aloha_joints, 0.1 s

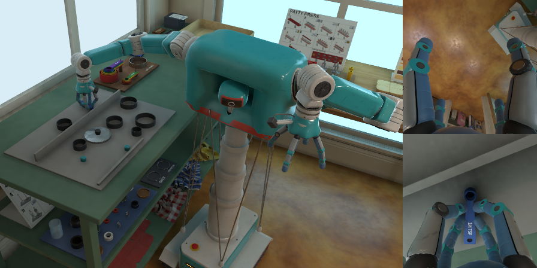R joints -26 69 22 92 78 -87 42, 233 -652 22, 1 9 -100, 57 -82 -7, 18, tips 0 -14 123, 15 0 123, 0 17 122, -17 0 122. L joints 88 80 -53 97 -72 113 -47, 422 370 367, 1 0 -100, 1 -100 0, 126, tips 0 73 123, 73 0 123, 0 -73 123, -73 0 123. Torso joints 476. Base. Camera 1253 564 987, -70 -41 -58, -55 83 7
[1.537, 1.392, -0.931, 1.700, -1.253, 1.970, -0.814, 1.00, 0.000, 0.073, 0.123, 0.073, 0.000, 0.123, 0.000, -0.073, 0.123, -0.073, 0.000, 0.123, -0.448, 1.208, 0.390, 1.601, 1.358, -1.519, 0.725, 0.14, 0.000, -0.014, 0.123, 0.015, 0.000, 0.123, 0.000, 0.017, 0.122, -0.017, 0.000, 0.122, 0.476, 0.000, 0.000, 0.000]

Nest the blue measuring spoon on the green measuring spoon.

[1.537, 1.393, -0.930, 1.701, -1.253, 1.970, -0.815, 1.00, 0.000, 0.073, 0.123, 0.073, 0.000, 0.123, 0.000, -0.073, 0.123, -0.073, 0.000, 0.123, -0.483, 1.230, 0.451, 1.632, 1.387, -1.554, 0.739, 0.02, 0.000, -0.005, 0.118, 0.002, 0.000, 0.116, 0.000, 0.006, 0.117, -0.005, 0.000, 0.117, 0.476, 0.000, 0.000, 0.000]
